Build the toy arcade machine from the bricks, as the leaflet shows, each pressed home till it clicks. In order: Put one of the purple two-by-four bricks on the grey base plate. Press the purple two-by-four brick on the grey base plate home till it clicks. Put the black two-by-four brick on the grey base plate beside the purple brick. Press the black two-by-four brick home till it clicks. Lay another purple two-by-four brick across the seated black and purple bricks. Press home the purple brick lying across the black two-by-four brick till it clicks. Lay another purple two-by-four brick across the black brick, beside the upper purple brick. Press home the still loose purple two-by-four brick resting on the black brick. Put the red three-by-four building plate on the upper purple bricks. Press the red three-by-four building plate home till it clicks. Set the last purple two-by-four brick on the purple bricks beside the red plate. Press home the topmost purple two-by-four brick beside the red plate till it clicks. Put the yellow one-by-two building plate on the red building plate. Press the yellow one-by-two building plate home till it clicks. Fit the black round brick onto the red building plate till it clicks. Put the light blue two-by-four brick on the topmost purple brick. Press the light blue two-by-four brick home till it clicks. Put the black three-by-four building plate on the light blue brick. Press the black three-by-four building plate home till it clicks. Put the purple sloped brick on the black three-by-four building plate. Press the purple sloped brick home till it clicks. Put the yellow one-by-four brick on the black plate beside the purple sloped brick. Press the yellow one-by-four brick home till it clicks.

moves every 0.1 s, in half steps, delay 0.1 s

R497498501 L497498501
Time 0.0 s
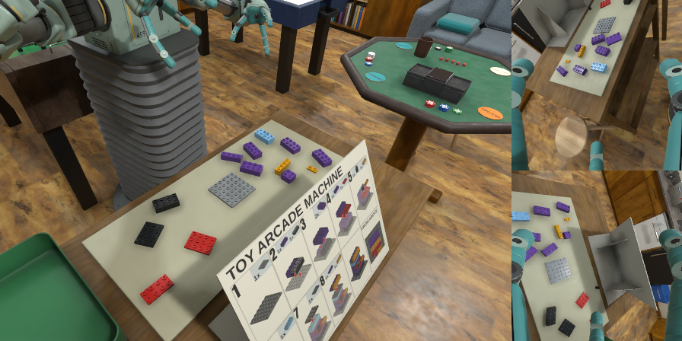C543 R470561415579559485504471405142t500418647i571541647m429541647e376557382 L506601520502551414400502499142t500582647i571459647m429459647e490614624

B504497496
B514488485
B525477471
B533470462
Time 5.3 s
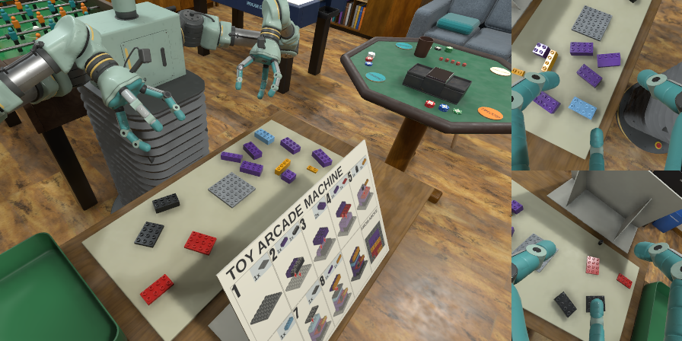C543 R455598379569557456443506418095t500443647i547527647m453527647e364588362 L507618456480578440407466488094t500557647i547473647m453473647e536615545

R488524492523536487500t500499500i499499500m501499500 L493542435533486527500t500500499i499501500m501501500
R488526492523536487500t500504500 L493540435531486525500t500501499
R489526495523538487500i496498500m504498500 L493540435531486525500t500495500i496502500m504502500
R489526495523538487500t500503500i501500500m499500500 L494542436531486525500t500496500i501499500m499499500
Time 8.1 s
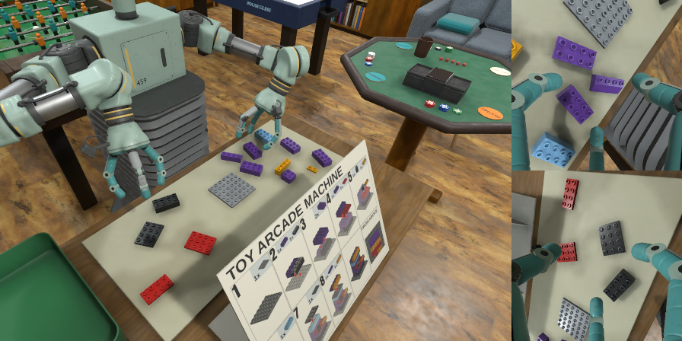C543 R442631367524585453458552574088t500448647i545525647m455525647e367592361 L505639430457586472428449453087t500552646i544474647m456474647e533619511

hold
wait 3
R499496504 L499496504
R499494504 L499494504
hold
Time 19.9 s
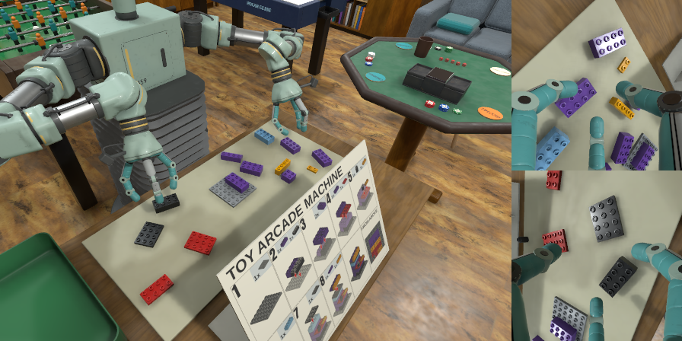C543 R446641373524586454461552576088t500448647i545526647m455525647e374595361 L540641445534584458553445435050t500533647i529483646m472484646e537612535

hold
hold
hold
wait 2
R511518509
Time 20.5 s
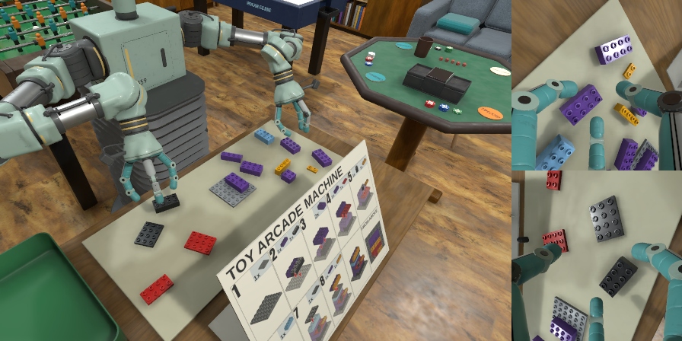C543 R446641373524586454461552576088t500448647i545526647m455525647e374595361 L541643446535584458553445435050t500533647i529483646m472484646e537613537

R521536516499500502500e534506499
R524552518e539510499
R518550512t500504500i496498500m504498500e533512500
R509540508t500505500e517518499
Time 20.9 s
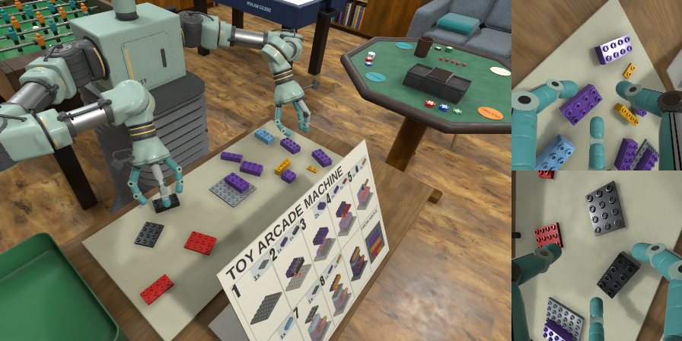C543 R450649376524586454460552576086t500449647i544525647m456525647e380596361 L541643446535584458553445435050t500533647i529483646m472484646e537613537

R502528504t500505500i496498500m504498500
R498520503t500505500i496498500m504498500
R497510501t500502500
R499504502t500505499i493496499m507496499
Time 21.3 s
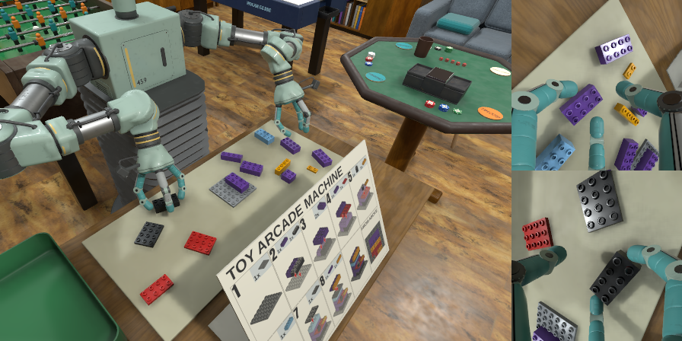C543 R450654376524586454460552576075t500455647i540523647m460523647e381599361 L541643446535584458553445435050t500533647i529483646m472484646e537612537

Rt500502500i498499500m502499500
Rt500505499i494497499m506497499
Rt500499500i499501500m501501500
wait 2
Ri498501500
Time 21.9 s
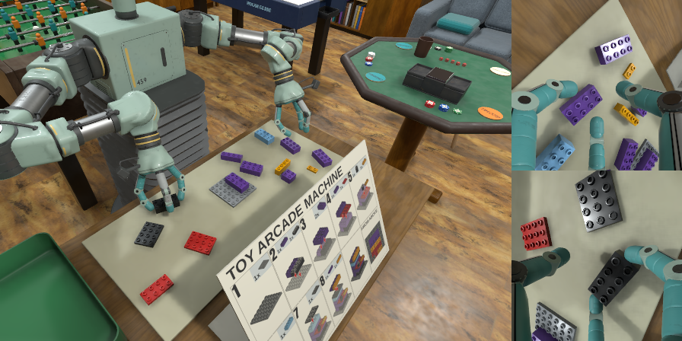C543 R450654376524586454460552576072t500456646i539522647m461521647e381599361 L541643446535584458553445435050t500533647i529483646m472484646e537612537

R497498501
Rm502501500
hold
Ri498501500
hold
Ri497501500m503501500
hold
R497496501
R497492501
R501476503500498500500
R508456506500492500500i497500500
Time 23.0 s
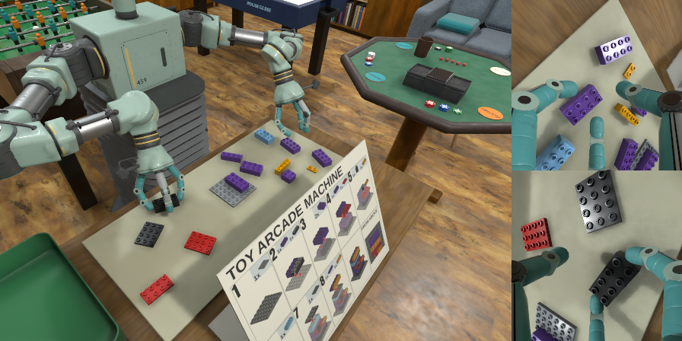C543 R450653376524586454460552576073t500456646i538523647m461523647e380599361 L541643446535584458553445435050t500533647i529483646m472484646e537612537

R516450508500480500500i497499500m504500500
R521460512500468500500m504499500
R524476514500460500500
R527486513500454500500i496499499m504499499
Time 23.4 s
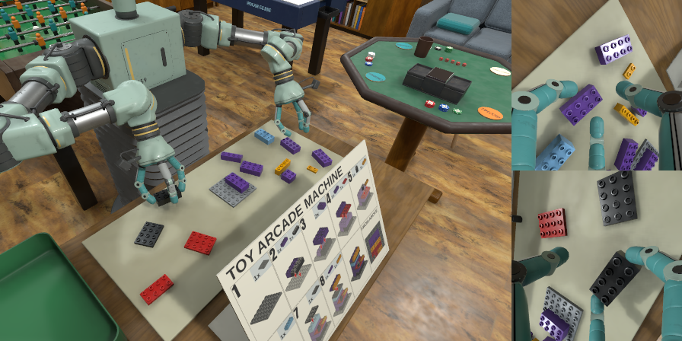C543 R454646378531586459448551568073t500456646i539523647m462523647e379595361 L541643446535584458553445435050t500533647i529483646m472484646e537612537

R529490514500452500500m504499499
R530492513500452500500
R529494514501454498500i496499499m504498499
R531496515501454498500
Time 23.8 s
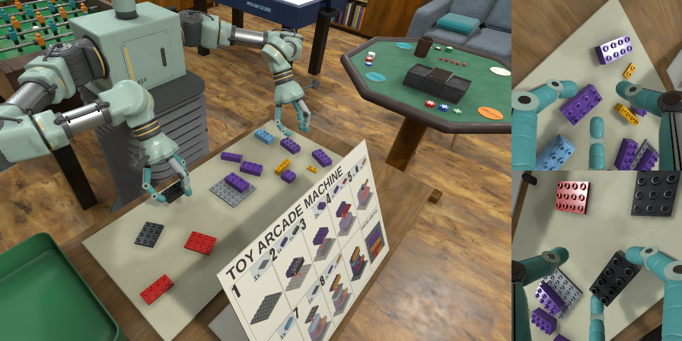C543 R460645380541586469431551551072t500456646i538522646m462522646e377597361 L541643446535584458553445435050t500533647i529483646m472484646e537612537

R531494515499454497500i496498500
R532494514498454499500m504499500
R530494513500454500500i495499500
R530494513500454500500
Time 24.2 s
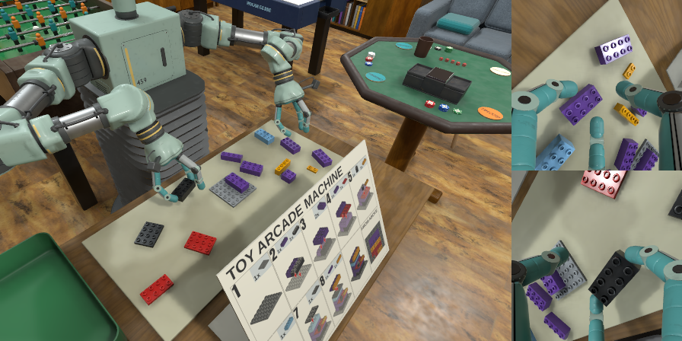C543 R465645383548586482419551529072t500456646i538521647m462522647e376599360 L541643446535584458553445435050t500533647i529483646m472484646e537612537

R531494515501452498500
R531496515501452498500
R532496514500454500500e513500499 Le499504497
R532494514498454499500
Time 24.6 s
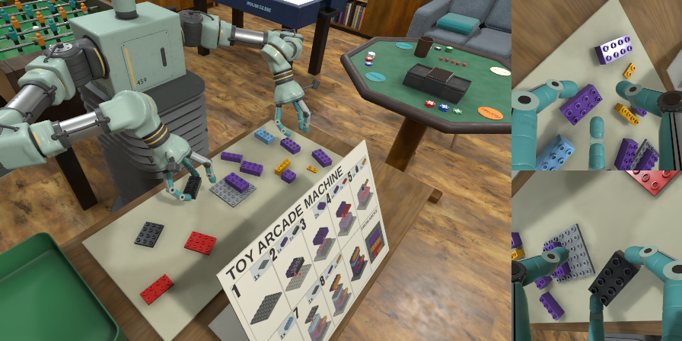C543 R471644386551586497414551505072t500456646i538522647m462522647e376599360 L541643446535584458553445435050t500533647i529483646m472484646e537612537

R532494514498454499500
R531494515500454500500
R532494514500454500500m505500499
R532494514501454498500
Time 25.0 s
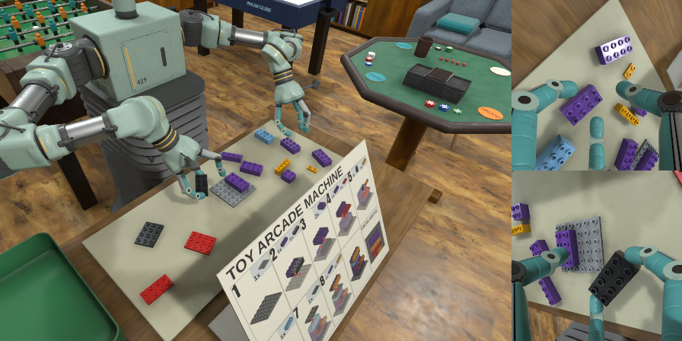C543 R477644389550586511416551481072t500456646i538522647m462522647e381599361 L541643446535584458553445435050t500533647i529483646m472484646e537613537

R532494514501452498500
R533496515500452500500i495499499
R533494515500452500500
R533494515500454500500m505499500
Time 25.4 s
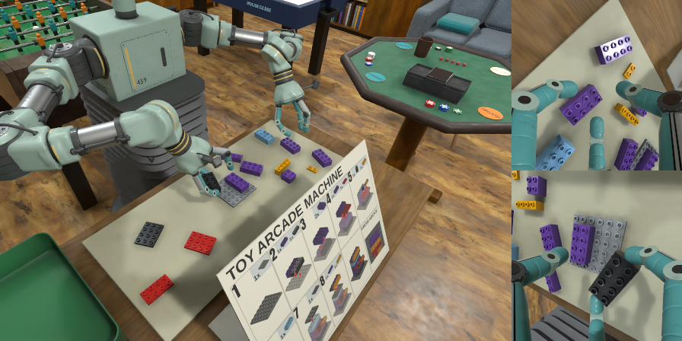C543 R483643391545586525425551458071t500456646i538521647m462522646e388599361 L541643446535584458553445435050t500533647i529483646m472484646e537613537

R532494514498454499500i495500499
R532496514498454499500
R531500515498460499500
R531506515500472500500
